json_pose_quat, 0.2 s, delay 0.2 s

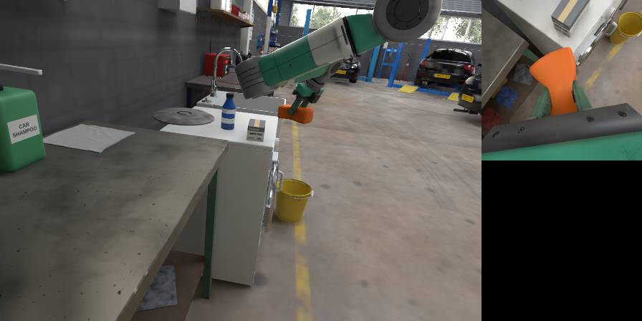R 164 -436 1049, 35 -29 -89, -65 -76 0, 38. Base. Camera 217 728 1298, 11 -92 -38, -98 -16 9
{"arm": {"position": [0.164, -0.436, 1.049], "rotation": [0.080, 0.913, -0.334, 0.220], "gripper": 0.038}, "base": [0.000, 0.000, 0.000]}

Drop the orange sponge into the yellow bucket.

{"arm": {"gripper": 0.036}, "base": [0.000, -0.016, -0.005]}
